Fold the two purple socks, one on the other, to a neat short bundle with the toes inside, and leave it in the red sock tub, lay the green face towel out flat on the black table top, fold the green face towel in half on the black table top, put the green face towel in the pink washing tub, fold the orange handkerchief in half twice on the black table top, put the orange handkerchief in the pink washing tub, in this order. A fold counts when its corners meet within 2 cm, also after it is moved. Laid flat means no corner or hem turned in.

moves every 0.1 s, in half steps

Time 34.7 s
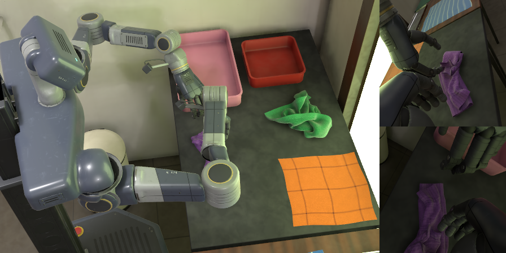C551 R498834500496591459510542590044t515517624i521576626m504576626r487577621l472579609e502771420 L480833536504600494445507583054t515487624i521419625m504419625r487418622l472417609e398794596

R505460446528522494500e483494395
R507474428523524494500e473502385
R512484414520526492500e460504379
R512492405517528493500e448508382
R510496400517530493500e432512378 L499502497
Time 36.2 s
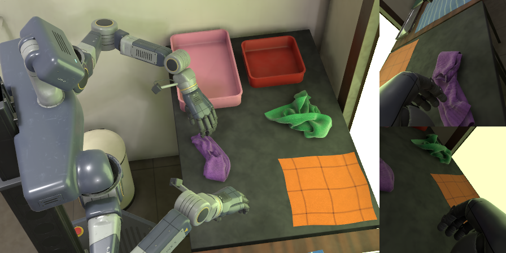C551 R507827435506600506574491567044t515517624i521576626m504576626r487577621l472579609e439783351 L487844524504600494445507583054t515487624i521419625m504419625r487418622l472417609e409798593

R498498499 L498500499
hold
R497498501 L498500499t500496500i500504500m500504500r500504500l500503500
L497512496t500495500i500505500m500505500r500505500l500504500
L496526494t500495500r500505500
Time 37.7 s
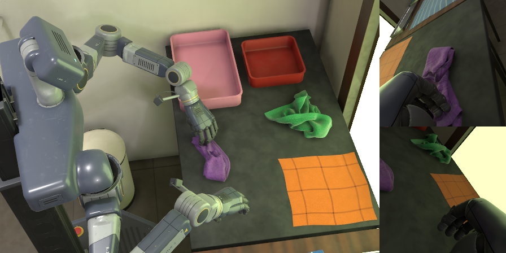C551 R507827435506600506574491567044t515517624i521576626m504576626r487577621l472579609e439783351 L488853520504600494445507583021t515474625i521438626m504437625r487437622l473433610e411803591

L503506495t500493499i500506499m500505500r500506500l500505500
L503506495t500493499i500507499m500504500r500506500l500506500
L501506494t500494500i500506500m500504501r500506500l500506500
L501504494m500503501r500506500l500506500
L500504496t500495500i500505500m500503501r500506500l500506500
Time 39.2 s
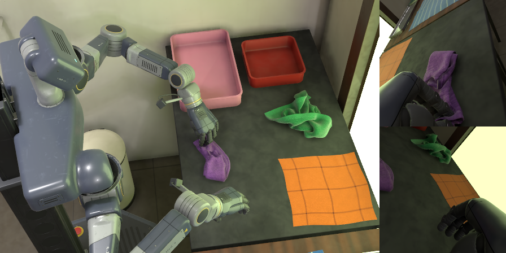C551 R507827435506600506574491567044t515517624i521576626m504576626r487577621l472579609e439783351 L490852516503600496445505583000t514463625i521450626m505450625r487453622l472451610e415802590

L507460472513500509500
L510442462517500511500
L514442451522504513500e594426469
L517448444526510515500e607422447
L518460437529514514500e605430430
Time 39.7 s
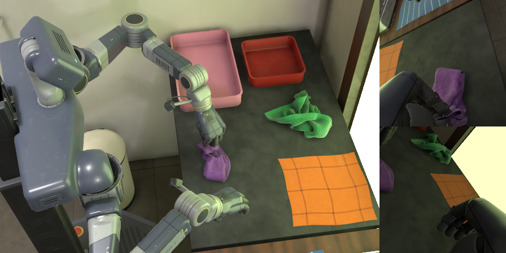C551 R507827435506600506574491567044t515517624i521576626m504576626r487577621l472579609e439783351 L494839505491598516450482585000t514463625i521450626m504450625r487453622l472451610e437786583

L518472437529516514500
L518484437527516513500
L516496437527520513500
L515512434526522511500
L515526434524524510500e555490391
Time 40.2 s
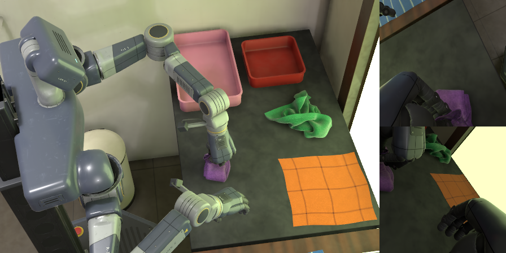C551 R507827435506600506574491567044t515517624i521576626m504576626r487577621l472579609e439783351 L498837490485590540467457584000t514463625i521449626m504450625r487453622l472451610e459777558

L515534438523522507500
L514536445520520505500
L507534459513514502500
L504524475507508499500
L500512491503504499500
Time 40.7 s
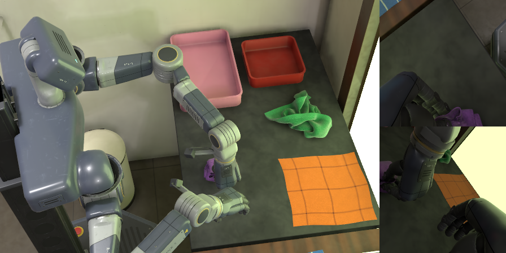C551 R507827435506600506574491567044t515517624i521576626m504576626r487577621l472579609e439783351 L502846477488582556482443580000t514462625i521449626m504450625r487453622l472451610e466778535

L498502499500502500500
hold
hold
L500498496r500499500
L499498493t503480493i500506498m500496501r499490502l497491502
L498496490t501515503i501475504m500469504r498469504l496470502
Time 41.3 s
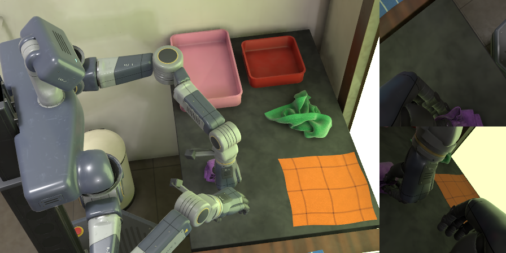C551 R507827435506600506574491567044t515517624i521576626m504576626r487577621l472579609e439783351 L502846476488582556483443580000t514462625i521449626m504450625r487453622l472451610e466779534

L497496492t501542501i500457502m500451501r498450501l499454496
L499496493t502548499i499451498r499455498l502461494
L500496491t501536496i499469496m501477497r502473496
L499494479i500486497m500490498r503489497l503490496
L498490472498498499500m500495499l502495497
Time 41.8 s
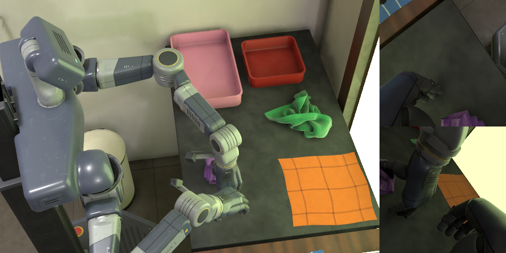C551 R507827435506600506574491567044t515517624i521576626m504576626r487577621l472579609e439783351 L503845472488582556483443580093t516508624i521399626m504401626r487398622l471402606e467779530

L500480478493492496500t499501500l501496498
L501470489486484493500
L498464504479478492500e496482547
L498464513478474491500
L496464516476472490500
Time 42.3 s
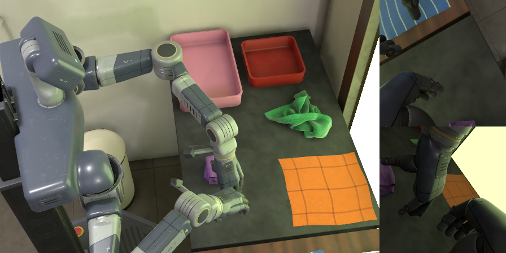C551 R507827435506600506574491567044t515517624i521576626m504576626r487577621l472579609e439783351 L503838469486588544469453583096t515509624i521398625m504397626r488397622l472398604e466775538

L496468516479470489500
L498474517480470490500
L497480519483470489500
L496488521486468488500
L496492521489466490500e483488538
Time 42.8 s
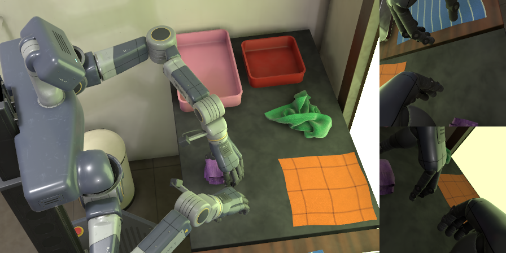C551 R507827435506600506574491567044t515517624i521576626m504576626r487577621l472579609e439783351 L503832473486597521440475576096t515509624i521398625m504397626r488397622l472398604e461775553

L495500522491466491500
L495504522494464490500
L495506522496464491500
L496508525495464493500
L496510525496464491500
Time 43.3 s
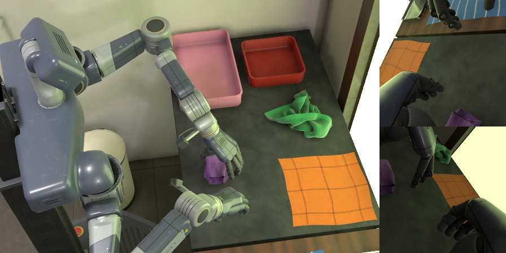C551 R507827435506600506574491567044t515517624i521576626m504576626r487577621l472579609e439783351 L502833479489599511416485553096t515509624i521398625m504397626r488397622l472398604e457773561

L495510522496464491500
L495510522496464491500e494500513
L495508522496464491500e495500511
L495510522496466491500e496502509
L495510522496466491500e496506507
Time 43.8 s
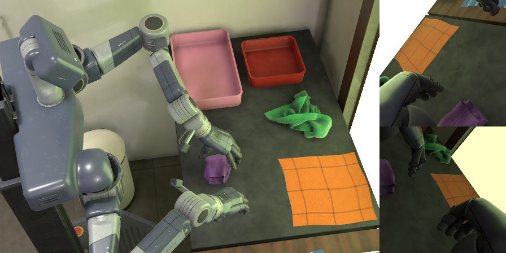C551 R507827435506600506574491567044t515517624i521576626m504576626r487577621l472579609e439783351 L502836485495600504403494522096t515509624i521397625m504397626r488397622l472398604e455773564

L496508521495468493500e498508504
L495508518496472494500e499508502
L495504513498480495500e501504498
L497502510499486497500
L497500505499492497500
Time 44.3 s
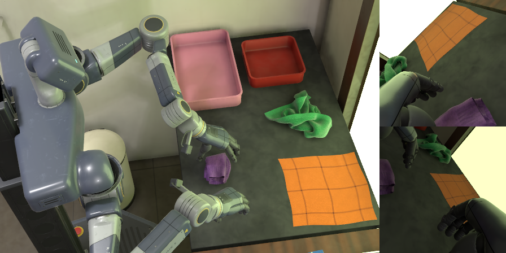C551 R507827435506600506574491567044t515517624i521576626m504576626r487577621l472579609e439783351 L502838489500600500400500500096t515509624i521397625m504397626r488397622l472398604e455774565

hold
L497500501500500500500
hold
L497502501t500495501i500504500m500504500r500503500l500503502
L497522501500496500500t500487500i500512500m500511500r500511500l500509504
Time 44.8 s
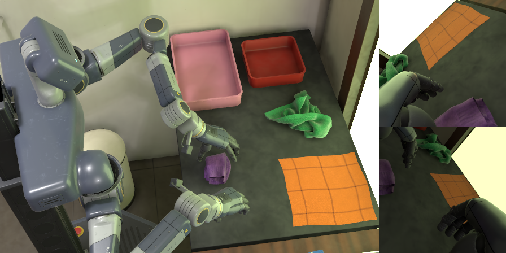C551 R507827435506600506574491567044t515517624i521576626m504576626r487577621l472579609e439783351 L502838489500600500400500499095t515508624i521399626m504398626r488397622l472398604e455775565

L497544501500490500500i500512500m500511500
L496554498500488500500t500490500i500510500m500511500r500511500l501507503e510530480
L496552498500488500500t500489500i500511500m500512500r500511500l501509502e509526482
L497544501500490500500t500487500i500511500m500512500r500511500l500516502
L497534501500492500500t500489500i500511500m500512500r500511500l500514501
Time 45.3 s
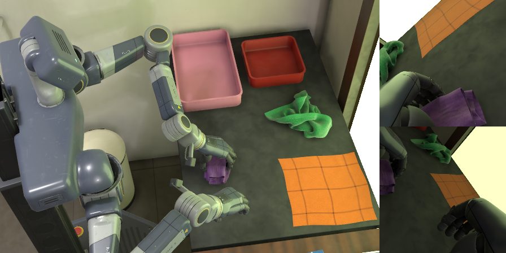C551 R507827435506600506574491567044t515517624i521576626m504576626r487577621l472579609e439783351 L501851489500600500401500489057t515489625i521418626m504417626r488415622l473415609e457782561

L497516501t500490500i500512500m500512500r499512500l500511500
Lt500491500i500510500m500511500r499512500l500504500
L496502500500500500500t500492500m500505500r500506500l500504500
Lt500497500m500504500r500504500l500504500
Lt500496499i500504499r500505500l500507500
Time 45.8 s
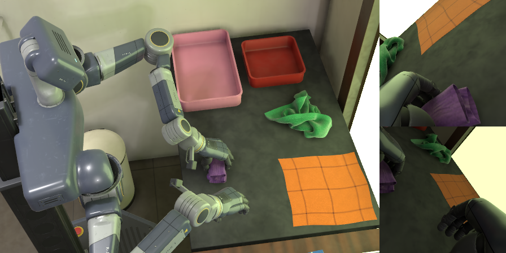C551 R507827435506600506574491567044t515517624i521576626m504576626r487577621l472579609e439783351 L502853489501600500401501487033t515477625i521430626m504429625r487429622l472427609e457784560

Lt501486496i499510498m500506499r500508500l500508500
Lt502478494i499513497m500507498l500507500
Lt501485496i500509498m500505499r500505499
Lt500496500i500503500m500503500r500504499l500504500
Lt499502501i500501500r500504500l500504500
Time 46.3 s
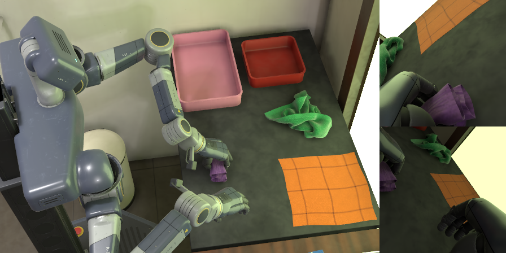C551 R507827435506600506574491567044t515517624i521576626m504576626r487577621l472579609e439783351 L501853489500600500401500487011t516464622i521439624m504436624r487437621l472436609e457784560

Lt499503501i500501500r500504500
Lt499503501i500501500m500501501r500504500l500503500
Lt500503501i500500501
Lt500503501
Ll500501500
Lm500501500r500502500l500502500
hold
